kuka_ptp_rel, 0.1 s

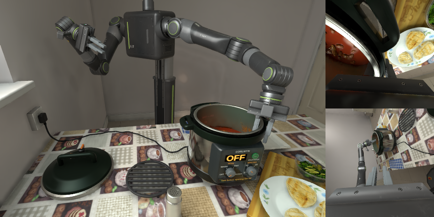R joints 50 -11 96 70 -110 -130, 486 98 1187, -23 87 -43, 13 -41 -90, 15. L joints 0 76 52 91 -67 -37, 387 766 937, 32 0 -95, -6 100 -1, 24. Torso joints 768. Camera 995 813 1281, -73 -54 -42, -60 80 0

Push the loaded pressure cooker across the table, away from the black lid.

L: PTP_REL {A1 0.56, A2 -0.15, A3 -0.85, A4 -0.19, A5 -0.26, A6 -0.64}
L: GRIP(0.0)
